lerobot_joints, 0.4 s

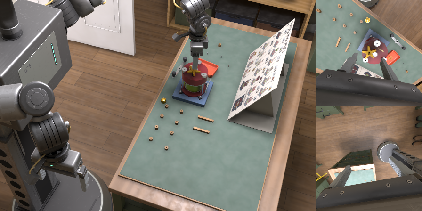R joints 158 38 -140 107 -78 46 -135, 440 -372 458, 0 0 -100, -99 -10 0, 110. L joints 117 46 -126 88 -74 19 -30, 550 429 234, 0 0 -100, -35 94 0, 67. Torso joints 847. Base. Camera 868 -813 1418, -23 61 -76, 93 37 2
{"right_j1.pos": 157.9, "right_j2.pos": 37.6, "right_j3.pos": -140.4, "right_j4.pos": 107.1, "right_j5.pos": -77.7, "right_j6.pos": 46.1, "right_j7.pos": -135.0, "right_grip.pos": 100, "left_j1.pos": 117.2, "left_j2.pos": 45.7, "left_j3.pos": -126.5, "left_j4.pos": 88.4, "left_j5.pos": -74.0, "left_j6.pos": 19.1, "left_j7.pos": -30.3, "left_grip.pos": 61, "t1.pos": 847.1, "forward.pos": 0.0, "left.pos": 0.0, "turn_left.pos": 0.0}

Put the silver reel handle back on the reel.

{"right_j1.pos": 157.9, "right_j2.pos": 37.7, "right_j3.pos": -140.4, "right_j4.pos": 107.2, "right_j5.pos": -77.6, "right_j6.pos": 46.0, "right_j7.pos": -134.9, "right_grip.pos": 100, "left_j1.pos": 116.3, "left_j2.pos": 56.0, "left_j3.pos": -126.9, "left_j4.pos": 93.1, "left_j5.pos": -74.4, "left_j6.pos": 13.4, "left_j7.pos": -12.7, "left_grip.pos": 41, "t1.pos": 847.8, "forward.pos": 0.0, "left.pos": 0.0, "turn_left.pos": 0.0}
